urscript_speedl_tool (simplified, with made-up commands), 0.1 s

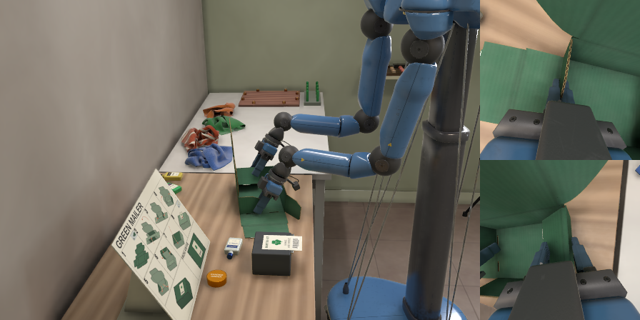R 25 805 1757, -53 83 -20, -15 14 98, 46. L 29 851 1534, -51 86 -6, -11 0 99, 6. Base. Camera 871, -2 39 92, 100 4 0

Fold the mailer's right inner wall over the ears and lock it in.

right: speedl(in_tool([-0.032, 0.020, 0.047, -0.41, -0.02, 0.01]), a=5)
right: rq_move(132)
left: speedl(in_tool([0.000, 0.000, 0.000, 0.00, 0.00, 0.00]), a=5)
left: rq_move(240)
set_base([0.000, 0.000, 0.00])
